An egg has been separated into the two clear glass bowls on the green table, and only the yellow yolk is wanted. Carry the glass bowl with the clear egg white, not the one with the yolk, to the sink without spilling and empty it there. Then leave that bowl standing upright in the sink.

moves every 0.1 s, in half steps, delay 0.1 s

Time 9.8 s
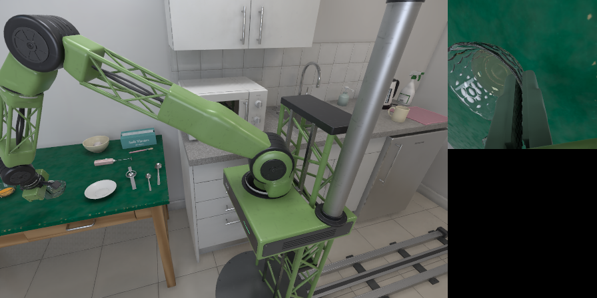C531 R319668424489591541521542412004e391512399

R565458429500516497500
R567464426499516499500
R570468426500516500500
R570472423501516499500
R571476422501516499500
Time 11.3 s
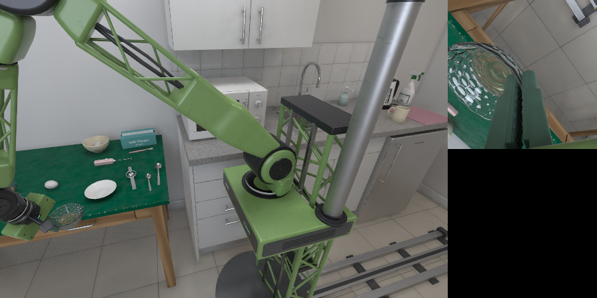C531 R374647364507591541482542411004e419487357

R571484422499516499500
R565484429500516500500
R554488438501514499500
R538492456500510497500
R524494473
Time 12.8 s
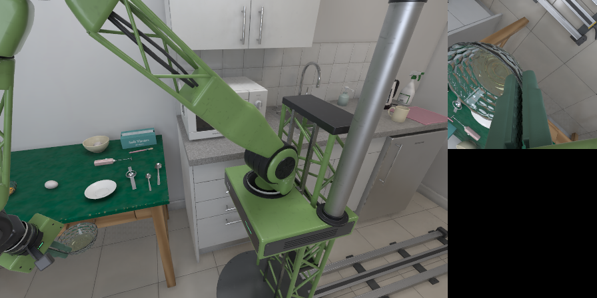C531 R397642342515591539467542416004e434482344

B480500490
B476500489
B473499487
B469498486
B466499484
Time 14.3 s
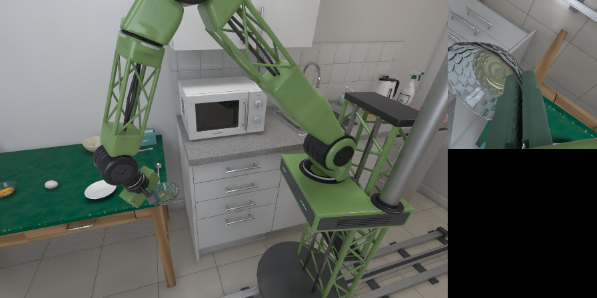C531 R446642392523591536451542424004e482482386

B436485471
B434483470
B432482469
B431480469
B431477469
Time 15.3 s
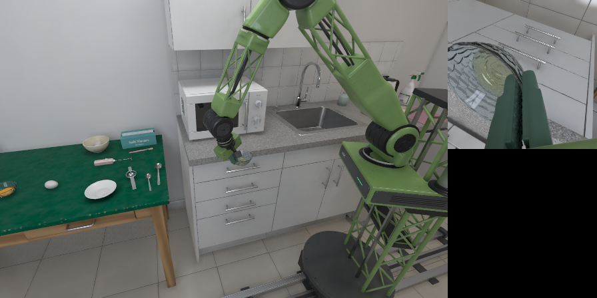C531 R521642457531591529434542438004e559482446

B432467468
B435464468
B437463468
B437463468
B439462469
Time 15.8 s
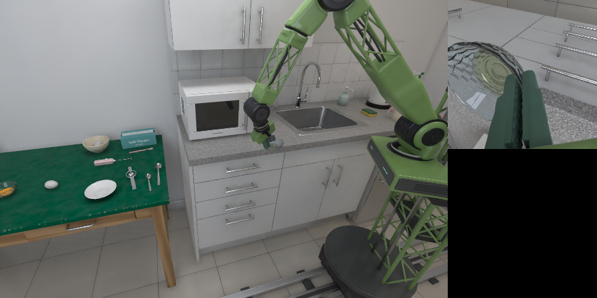C531 R559642486534591525427542446004e590482468

B442461469
B445461470
B447461471
B450461472
B453461473
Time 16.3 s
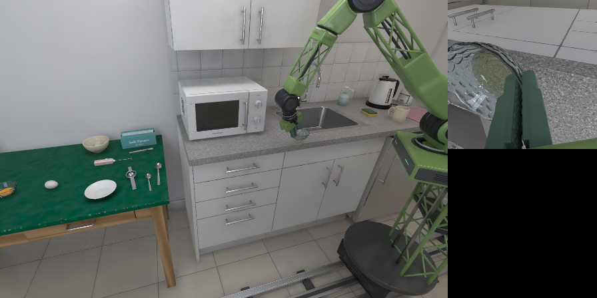C531 R603642519537591521421542455004e636482499

B455462474
B458464475
B461464476
B464465477
B467467478
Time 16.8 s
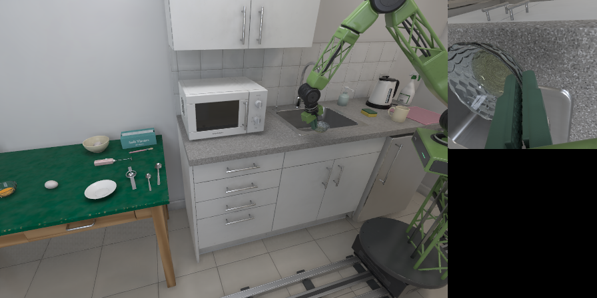C531 R638642543539591517417542463004e668482520

B470469480
B472471482
B475473483
B478475484
B480478486
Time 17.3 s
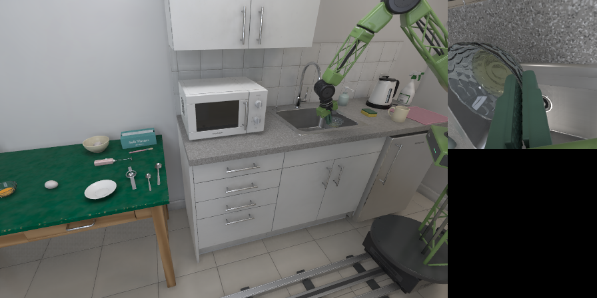C531 R665642560540591514415542469004e692482535

B483480488
B486482489
B488485490
B490488493
B493491495
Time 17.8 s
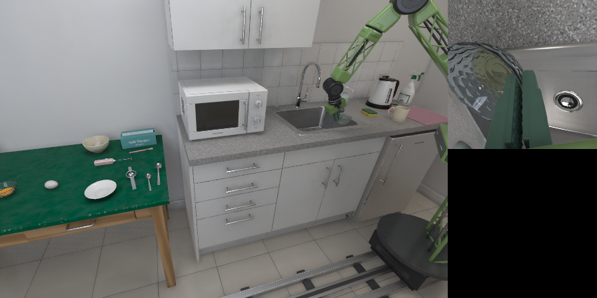C531 R681642571540591513413542473004e705482543

B495494496
B497497498
hold
hold
hold
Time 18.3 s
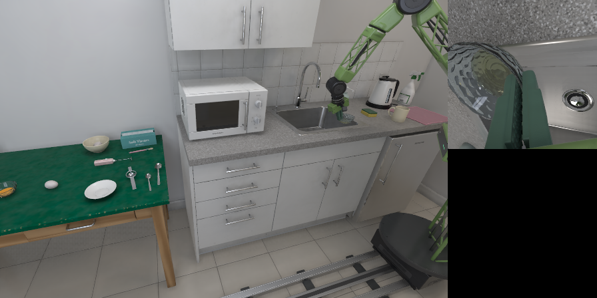C531 R684642573540591512413542474004e708482545

hold
hold
R493500510
R485500522
R472502542
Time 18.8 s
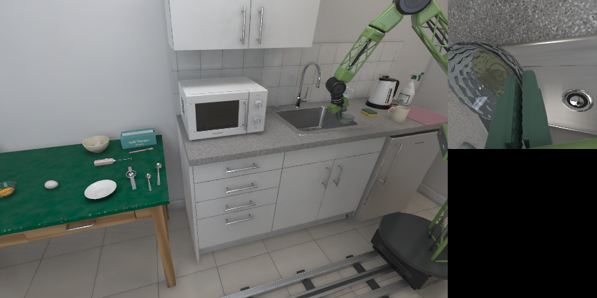C531 R683642574540591512413542474004e708483546

R462504560
R450506576500502503500
R441508579499502507500
R435512565495500517500
R431518543493500529500
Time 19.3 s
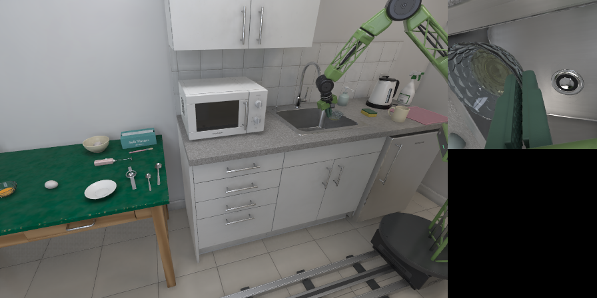C531 R670644592537592510411539474004e705490557

R433516523490500534500
R438514511489500536500
R441516506490500537500
R445514501490500537500
R450508495490500534500
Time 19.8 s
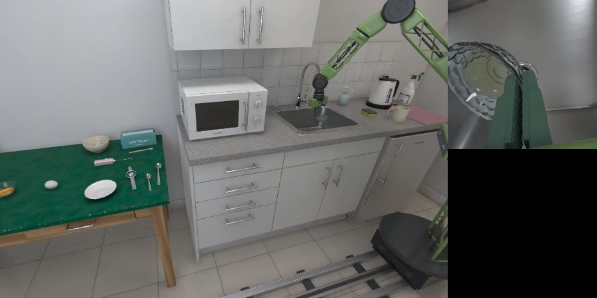C531 R653649597506600502404507472004e708491563

R457504493490500534500
R467502492491500530500
R476500494493500526500
R480500492494500522500
R483498492494500522500
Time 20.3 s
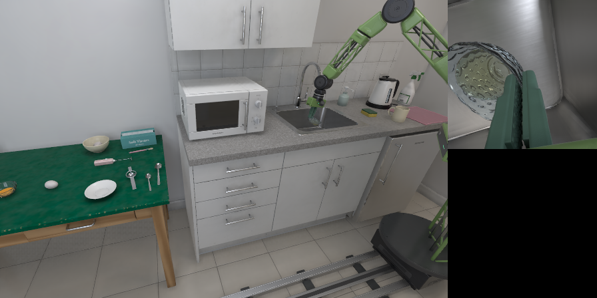C531 R643650595479598494406478473004e710491567

R484498494494500519500
R487498496494500519500
R487498496494500519500
R487498496494500519500
R486498495495500520500
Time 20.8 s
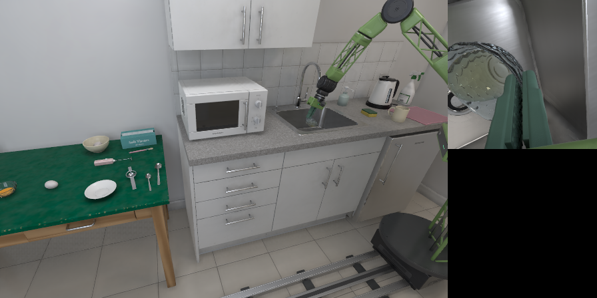C531 R639650594462592489412460474004e712491570

R487498496494500522500
R487496496493500523500
R489496498491500527500
R490494496492500533500
R493490499490500534500
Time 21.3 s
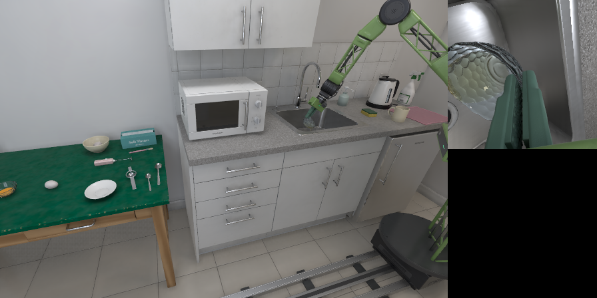C531 R636649593442580483423440478004e713494576

R499488501489500536500
R504488501489500536500
R507488501489500536500
R509488502489500536500
R509488502489500536500
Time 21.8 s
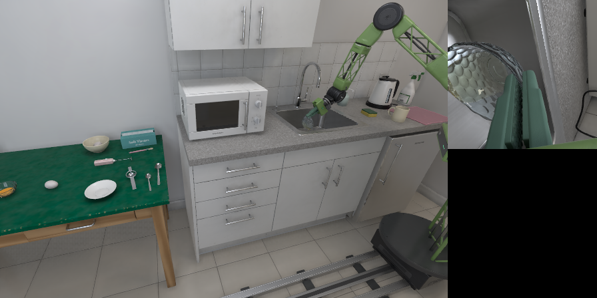C531 R636646593421557477445418484004e714500585

R510490504489500536500
R511490502492500536500
R511492502490500534500
R511490502489498536500
R511486502489498536500
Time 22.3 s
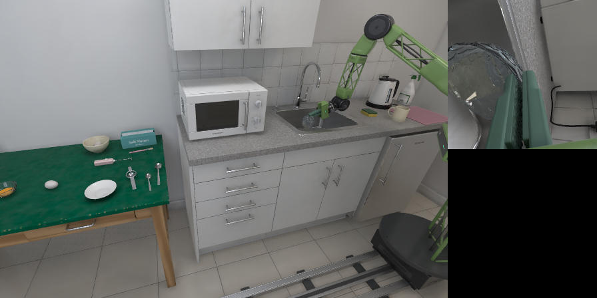C531 R638643594407527474474404493004e712513597

R513478504489500536500
R513460504489500536500
R513446504490500534500
R511440502492500533500
R509448502493500526500
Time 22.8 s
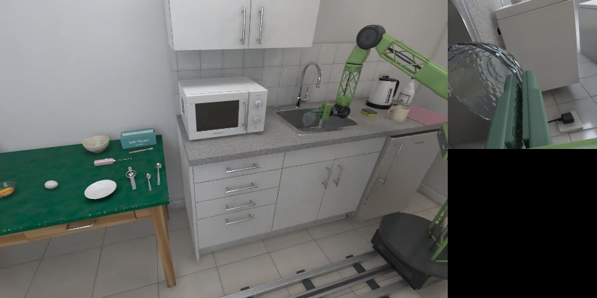C531 R642635595404493473507400502004e711524605

R504464501495500517500
R503478500496498510500
R501490499
hold
hold
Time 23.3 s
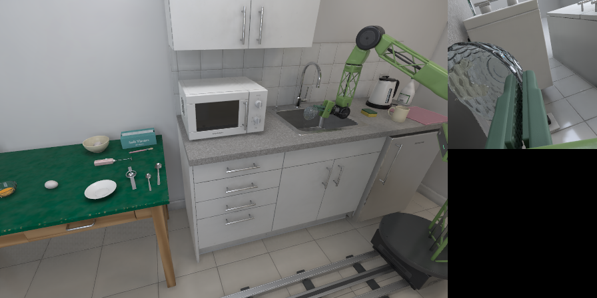C531 R643626596406478473521402506004e711525605

hold
hold
hold
hold
hold
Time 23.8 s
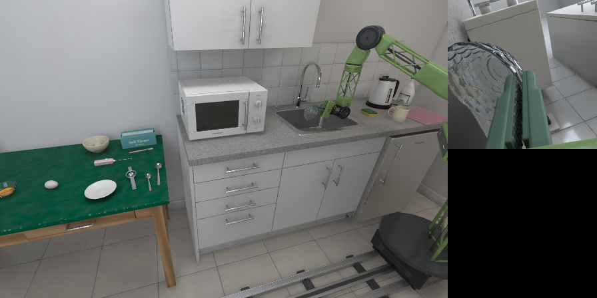C531 R643626595406478473521402506004e711525605

hold
hold
hold
hold
hold
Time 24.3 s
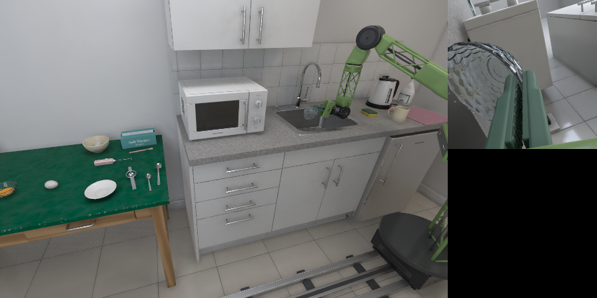C531 R643626595406478473521402506004e711525605

hold
hold
hold
hold
hold
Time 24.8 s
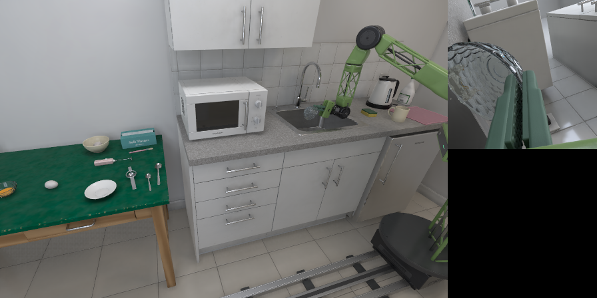C531 R643626595406478473521402506004e711525605

hold
hold
hold
hold
hold
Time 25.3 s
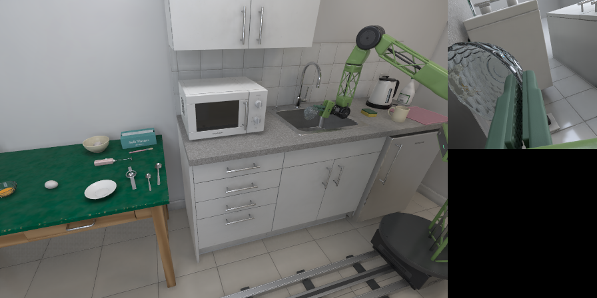C531 R643626595406478473521402506004e711525605

hold
hold
R497512500501502496500
R493530499504502490500
R489554498507500477500
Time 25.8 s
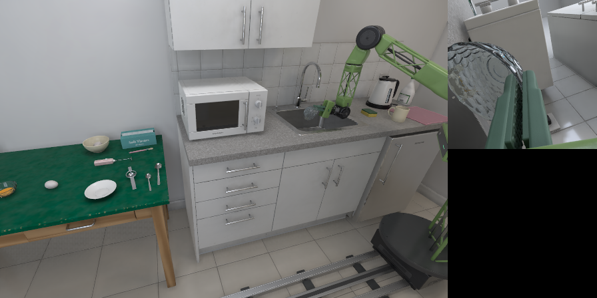C531 R643628595406480473519402505004e710525605

R484570496511500464500
R483562495514500455500
R481546494515500448500
R484530494515500446500
R486518495515500446500
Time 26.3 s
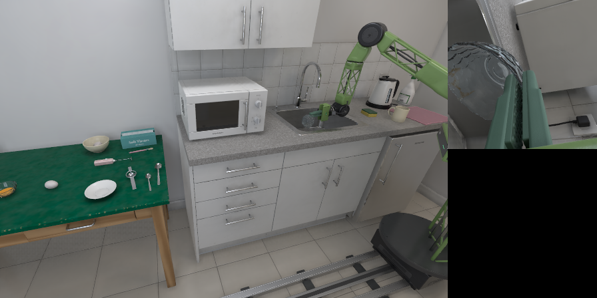C531 R638643594406519473481402494004e712514598

R486514495516500447500
R486514495517500445500
R489516498517500445500
R494516497516500447500
R506516503513502453500
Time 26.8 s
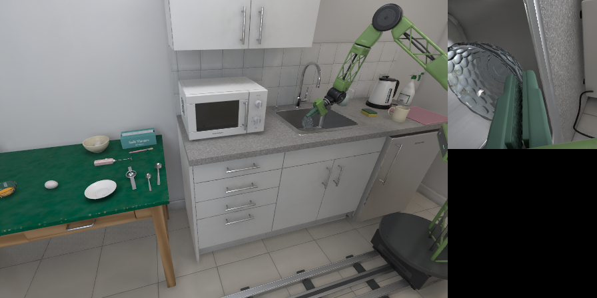C531 R635648593428566479437425481004e713497580

R517516508512502460500
R522518509510500466500
R522516512510500471500
R523516510509500476500
R524516509506500478500
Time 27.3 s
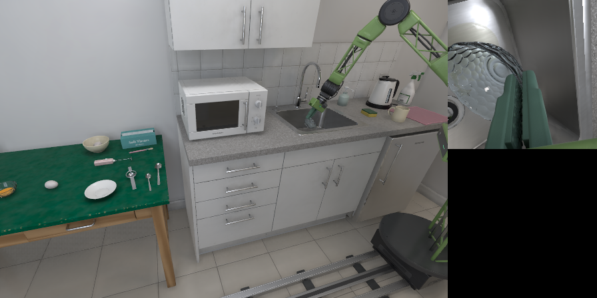C531 R640652595454588487416452475004e712493573

R523518510506500478500
R523518510506500478500
R522516509505500480500
R522516509505500480500
R522518509505500480500
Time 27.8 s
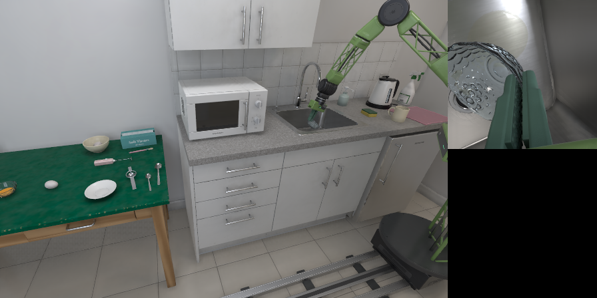C531 R646657598472596492408470473004e710495572

R522518509506500481500
R523520510506500481500
R523520510506500478500
R523524510507500477500
R527532511509500473500
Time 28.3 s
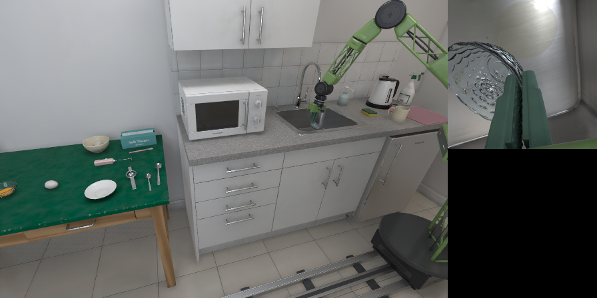C531 R652662601490599497405489472004e705499572

R532538516509500470500
R533542520508500467500
R538554521511500464500
R536570522514500461500
R528578520513500465500
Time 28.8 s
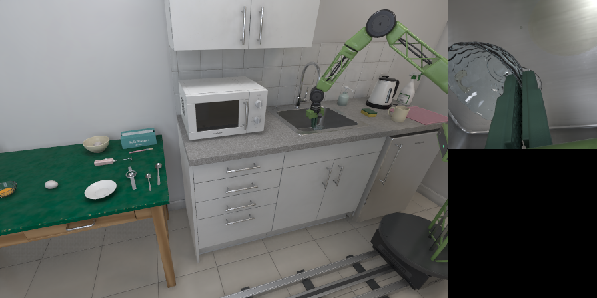C531 R661674605520598506406520473004e695514573

R520574513509500473500
R513564509505500483500
R506556508502500489500
R504538504502500491500
R501522501
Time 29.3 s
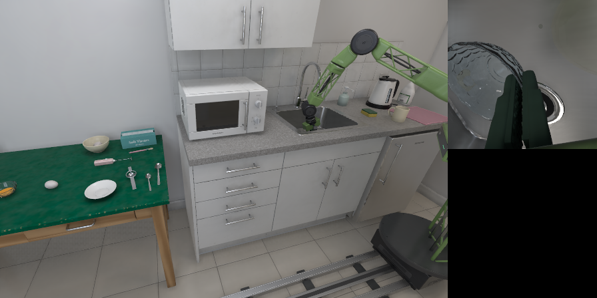C531 R665692609538592511412540474004e685532576

R500508500501500499500
hold
hold
hold
hold
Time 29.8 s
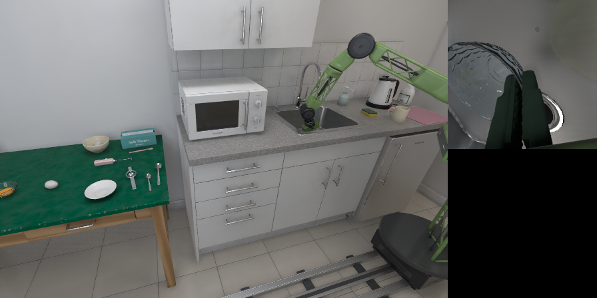C531 R665694609539591512412541475004e684533576

hold
hold
hold
R500500500
R500504500
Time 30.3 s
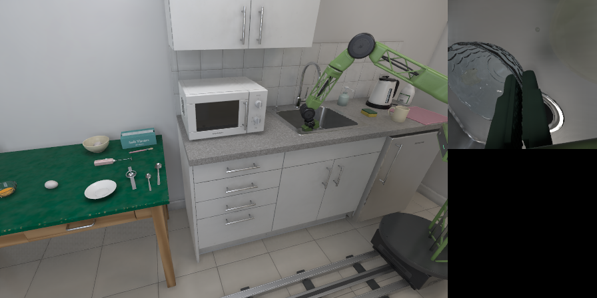C531 R665694609539591512412541475004e684533576

R500508500
R500510500
R500508500
R500508500
R500510500
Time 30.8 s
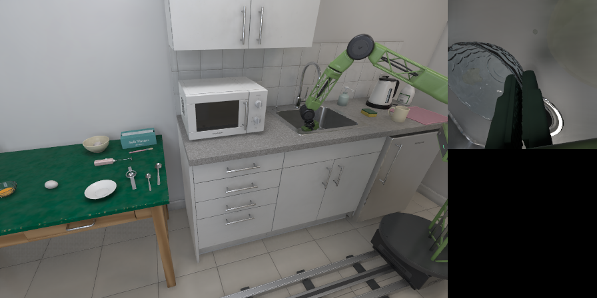C531 R665696609540591512413541475004e684535576

R500500500500500500500
hold
hold
hold
hold
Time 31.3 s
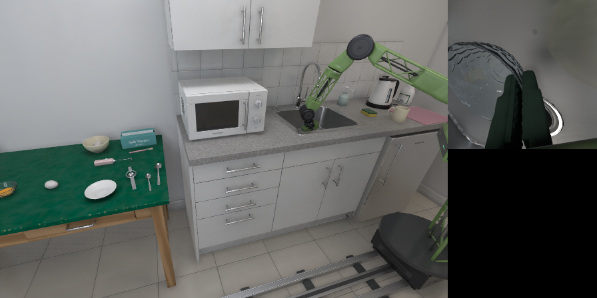C531 R665696609540591512413542475004e684534576

hold
R500500500500500500522
hold
hold
hold
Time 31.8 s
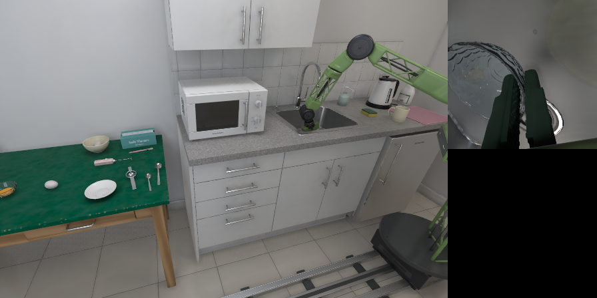C531 R665696609540591512413542475021e684534576

hold
hold
R499496499
R494486497
R488468495
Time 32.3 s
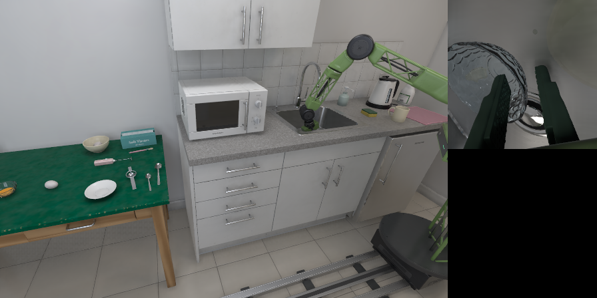C531 R665695609540591512413542475028e684533576

R484442494
R483420492
R490404491
R498398490
R502396491
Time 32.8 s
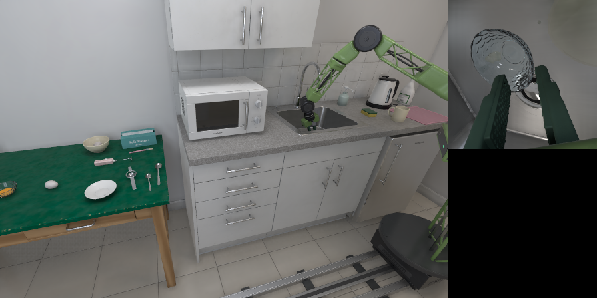C531 R661676607540591512413541475028e690517570

R502396491
R502400491
R502414491
R503440494
R500466497
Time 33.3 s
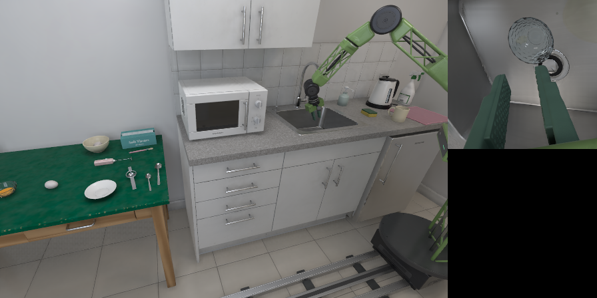C531 R662650604539591512412541475028e700500563

R500486500
hold
hold
hold
hold
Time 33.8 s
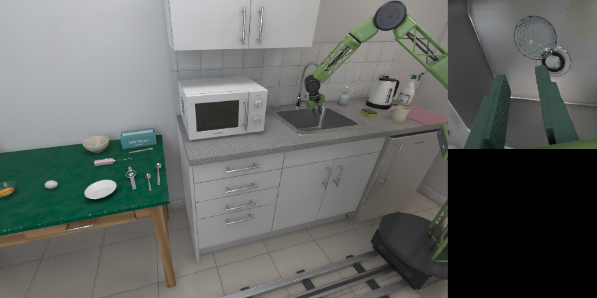C531 R662647604540591512413542475028e700499563

hold
hold
hold
hold
hold
